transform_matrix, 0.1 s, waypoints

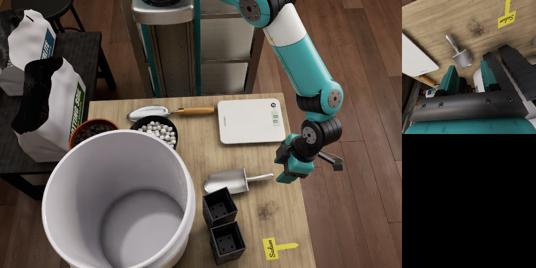R 703 201 194, 11 -26 -96, 99 -8 13, 46. Camera 1023 -28 1048, -46 2 -89, 5 100 -1
matrix: 0.107 0.989 0.105 0.703 0.963 -0.077 -0.258 0.201 -0.247 0.129 -0.960 0.194; gripper: 0.046

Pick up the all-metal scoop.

matrix: -0.037 0.997 0.060 0.680 0.921 0.058 -0.386 0.223 -0.388 0.041 -0.921 0.139
